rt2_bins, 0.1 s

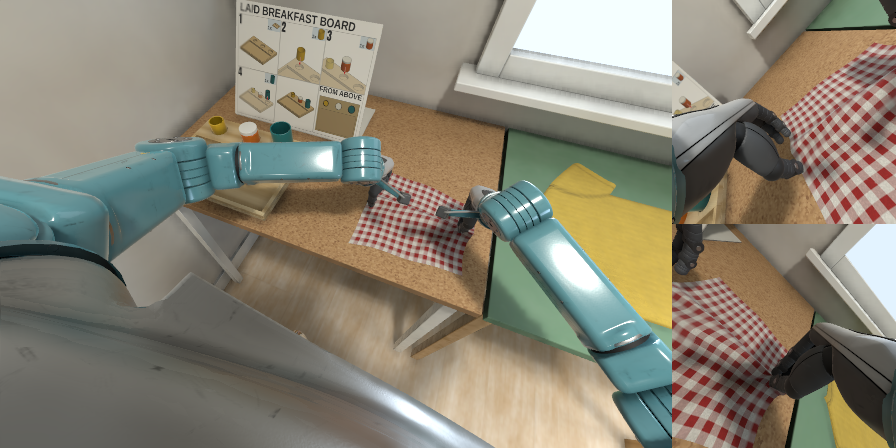R 547 -62 57, 2 0 -100, 100 7 2, 0, tips 15 32 124, 20 44 123, 4 43 123. L 534 142 57, 1 0 -100, -100 -7 -1, 42, tips 14 -18 125, 22 -75 126, 4 -73 125. Base. Head 28 57. Camera 122 33 572, 48 25 -84, 47 -88 0

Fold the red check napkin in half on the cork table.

0 128 128 128 128 128 128 255 128 128 128 128 128 128 128 128 128 128 128 128 128 128 128 135 128 128 128 128 128 128 128 128 128 128 128 128 128 128
